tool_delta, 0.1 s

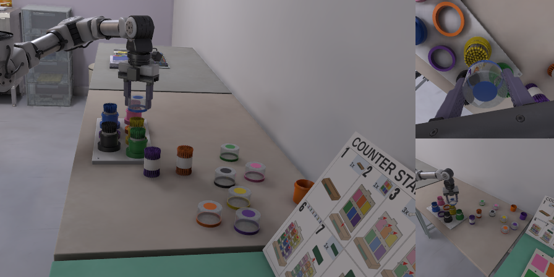R -177 396 1279, 0 100 -1, 95 -1 -31, 57. Base. Camera 544, 3 36 93, 100 -8 0

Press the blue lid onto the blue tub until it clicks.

R534451501500500500499 B500500500
